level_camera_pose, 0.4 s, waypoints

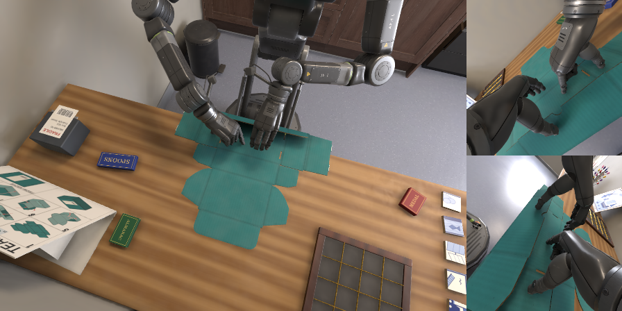R -9 757 412, 0 100 0, 94 0 -35, 70, tips 16 -12 123, 15 104 124, 6 43 74, -10 40 66, -21 39 60. L 97 716 403, -3 100 -8, 40 8 91, 85, tips 14 5 124, 21 -95 126, 4 -95 125, -12 -96 122, -27 -95 107. Base. Camera 1590, 1 91 41, 100 -1 0
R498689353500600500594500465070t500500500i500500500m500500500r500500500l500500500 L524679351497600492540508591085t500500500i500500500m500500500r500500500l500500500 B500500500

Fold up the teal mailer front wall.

R498692354499600501594501465055t496506501i502501500 L524682347497600493539508592075t502489502r500499500l500499500
